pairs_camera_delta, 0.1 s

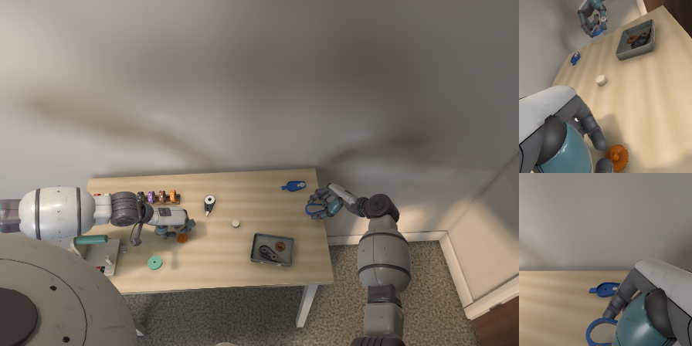R 194 126 1286, -70 49 52, -13 -80 58, 18, tips 24 29 153, 22 87 155, 8 46 85. L -282 211 1261, 1 58 81, -91 35 -23, 4, tips 24 -41 133, 27 -76 135, 9 -55 93. Base. Camera 1171, -1 -58 -82

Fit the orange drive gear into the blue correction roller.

R: position x=+0 y=+0 z=+0 rotation rx=-0.1 ry=+0.0 rz=+0.1 grip=-14 thumb thumb_x=+2 thumb_y=+35 thumb_z=-11 index index_x=+6 index_y=-37 index_z=-13 middle middle_x=+0 middle_y=+1 middle_z=-1 | L: position x=+2 y=+2 z=+1 grip=+1 thumb thumb_x=+0 thumb_y=+0 thumb_z=-1 index index_x=+0 index_y=+0 index_z=+0 middle middle_x=+0 middle_y=+0 middle_z=+0 | base forward=+0 left=+0 turn_left=+0.0
